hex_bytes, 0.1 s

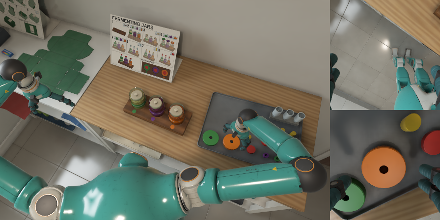R 267 1022 358, -1 100 -1, 66 0 -75, 96, tips 0 -57 145, 12 55 147, -12 56 146. L -504 747 416, 0 100 0, 99 0 12, 126, tips 0 75 145, 12 -74 147, -12 -74 147. Base. Camera 1088, -6 89 46, 100 7 0

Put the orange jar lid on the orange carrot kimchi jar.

7FE7F785B80080080043680082D7F98007E27F48007DE7F7800800800800800800000800800800800800800800800800800800800
